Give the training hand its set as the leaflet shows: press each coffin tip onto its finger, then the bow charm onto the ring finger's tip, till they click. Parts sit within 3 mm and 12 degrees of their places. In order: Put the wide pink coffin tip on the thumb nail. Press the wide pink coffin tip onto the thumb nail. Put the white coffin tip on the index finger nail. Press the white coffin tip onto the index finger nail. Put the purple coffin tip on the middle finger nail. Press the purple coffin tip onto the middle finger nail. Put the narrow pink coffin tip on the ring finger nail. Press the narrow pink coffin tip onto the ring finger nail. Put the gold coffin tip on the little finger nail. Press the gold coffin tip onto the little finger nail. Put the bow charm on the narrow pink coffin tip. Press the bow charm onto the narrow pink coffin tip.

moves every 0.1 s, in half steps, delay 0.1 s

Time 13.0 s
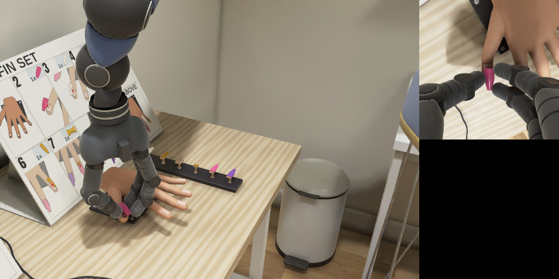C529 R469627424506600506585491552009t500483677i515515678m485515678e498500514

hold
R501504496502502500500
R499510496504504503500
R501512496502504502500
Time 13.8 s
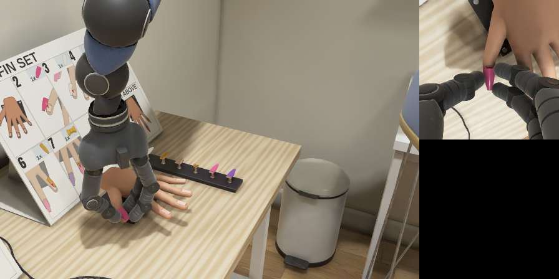C529 R469630424506600507586492550009t500483677i515515678m485515678e497502513

hold
hold
Rt500501500i500499500m500499500
Rt500499500i500499500m500499500
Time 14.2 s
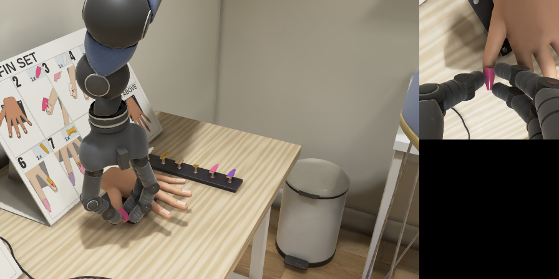C529 R469630424506600507586492550009t500483677i515515679m485515678e497502513

Rt500498500i500502500m500502500
Rt500497500i500503500m500503500
hold
hold
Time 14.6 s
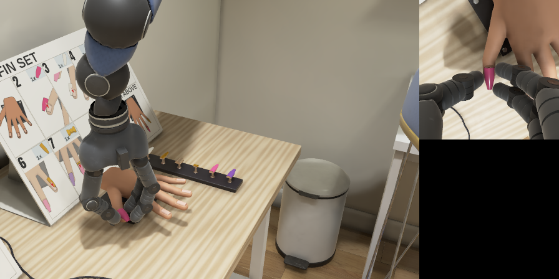C529 R469630424506600507586492550015t500480677i515518679m485518678e497502513

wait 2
R502494498504500503500
R502488498507500505500
R501480496514498511500
R499476496521498516500e518456428
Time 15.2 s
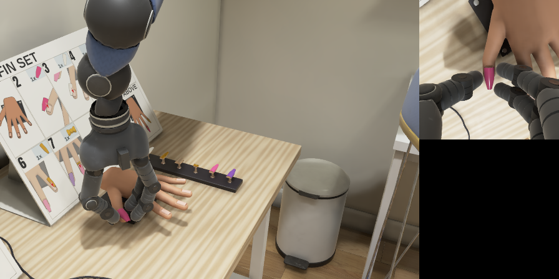C529 R469629424503599510587492549016t500480677i515519679m485518678e498499509

R494476497524498521500e529438402
R490480500526498521500e534444399
R487484502526498521500e529468404
R485490503526500521500e529480404
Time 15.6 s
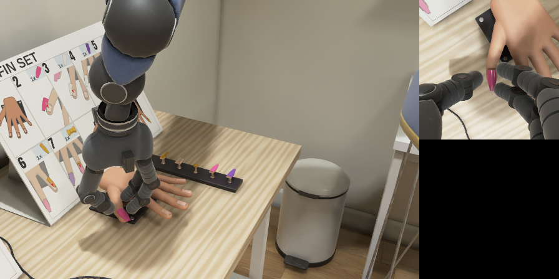C529 R466625424489596527587496550016t500480677i515519679m485518678e504488490

R487494504522500521500e530480410
R492498500515500515500e527484426
R498500500511500508500e518494450
hold
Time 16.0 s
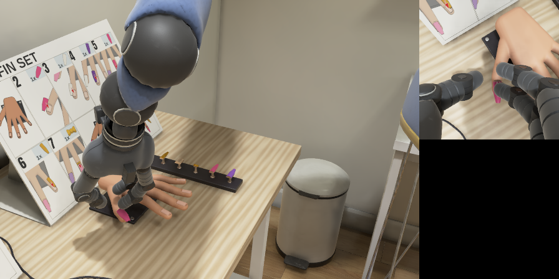C529 R464624425478589540587500549016t500480677i515519679m485518678e510484475

hold
hold
hold
hold
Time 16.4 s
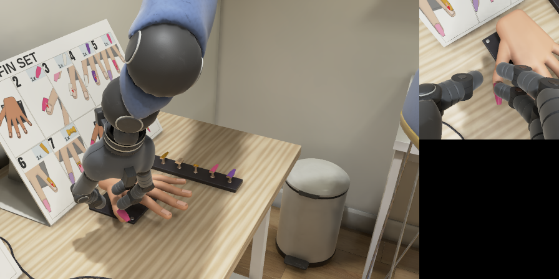C529 R463625425477588541587499550016t500480677i515519679m485518678e510484474

R504498501
hold
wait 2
R500504498
R500510498
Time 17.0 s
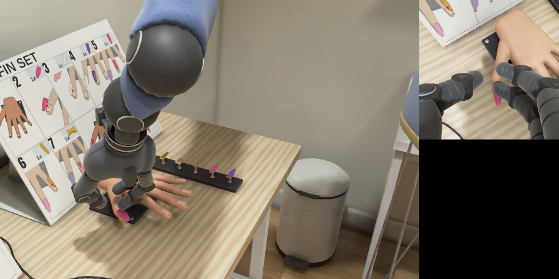C529 R464625426477588541587499550016t500480677i515519679m485518678e510484474

R502512498
R502514498i500500499
R500516498m500501501
R500516498
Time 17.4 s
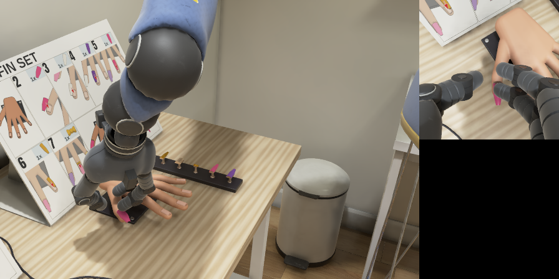C529 R464626426478588541587499550015t500480677i515518678m485517677e509485474

hold
Rm500502502
Rm500502503
hold
R500510498499500504500m500503504
R502498502497496506500
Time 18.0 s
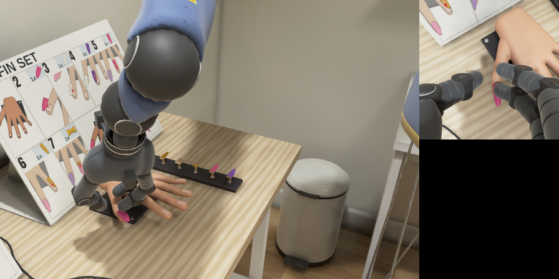C529 R464626426478588541587498550015t500480677i515518678m485517676e509485474

R504482511497488507500m500503504
R508470530494474511500
R514462545491460515500m500501500e512432584
R517464560491446513500m500498498
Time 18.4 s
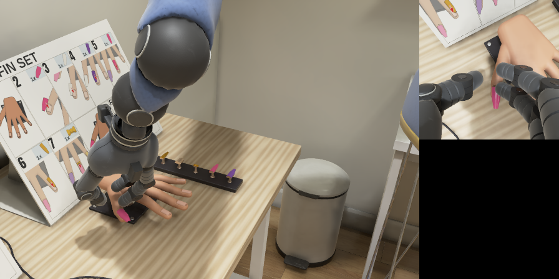C529 R464622430468588534579505561017t500480677i515519678m485520680e511475486

R517472569495438507500
R514482572500434502500
R513490572506434499500
R513494568511434498500e512476618
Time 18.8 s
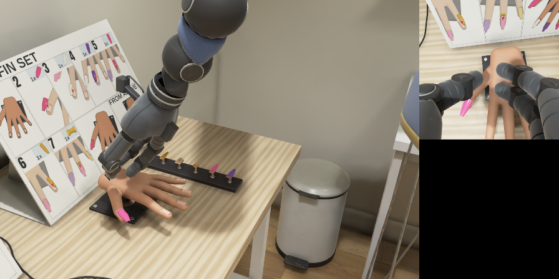C529 R466618444453587514544509590016t500480677i515519678m485518678e514465511

R515496570513434498500e515482623
R515496570510434500500e518492638
R513498570508434500500e521506655
R511498569508436500500e525516664
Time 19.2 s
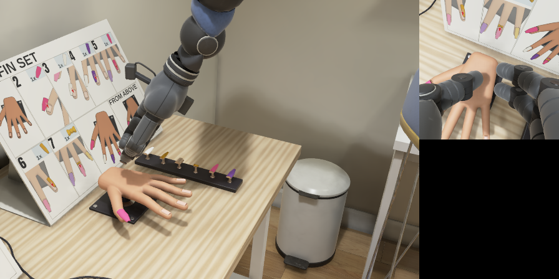C529 R469617458450587497496501600016t500480677i515519678m485518678e518462539

R509500567507436497500e533526665
R510504565505436493500e538534658
R508506563509438487500
R507510558514442482500e526550617
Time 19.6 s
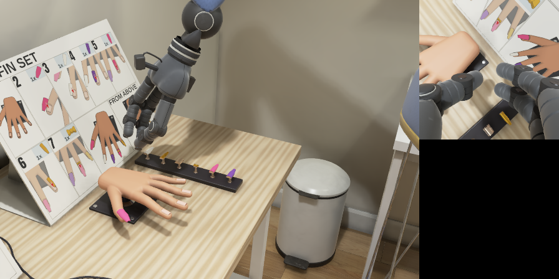C529 R471618472459589480452497587016t500480677i515519678m485518678e526466569

R506514552519446477500e508572597
R503520547523454474500e487572555
R503522539527460475500e472558509
R502524529531468477500e459552480
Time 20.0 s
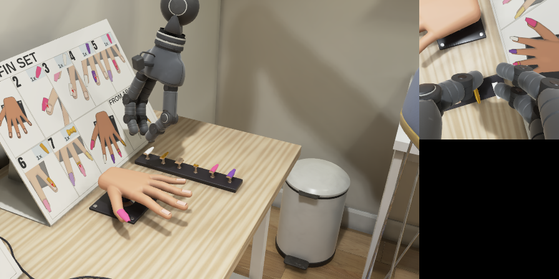C529 R472622484481596481422497563016t500480677i515519678m485518678e525479582

R504524521530476481500e454550466
R503524515525482485500e457536457
R502524509520488490500
R503520505514492492500
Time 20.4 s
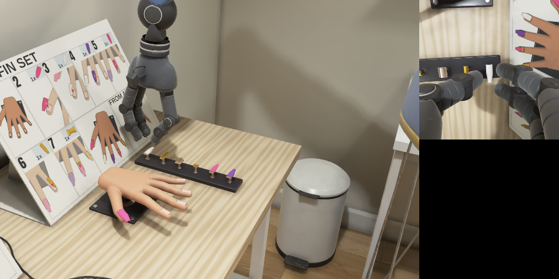C529 R473628489495600497412497548016t500480677i515519678m485518678e517485575

R502510500
hold
hold
R502498498
